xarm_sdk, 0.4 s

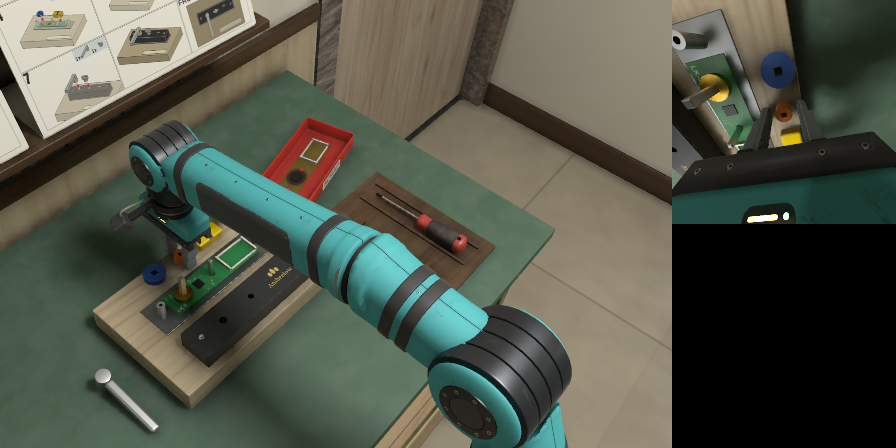R 885 27 62, 0 0 -100, 100 7 0, 36. Base. Camera 250 427 992, 41 -52 -75, -72 -69 8
arm.set_servo_cartesian([885.5, 26.9, 61.9, 179.9, 0.0, 94.2])
arm.set_gripper_position(276)
base.move(0.0, 0.0, 0.0)

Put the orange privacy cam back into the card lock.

arm.set_servo_cartesian([885.1, 26.3, 62.3, 179.9, 0.0, 94.2])
arm.set_gripper_position(10)
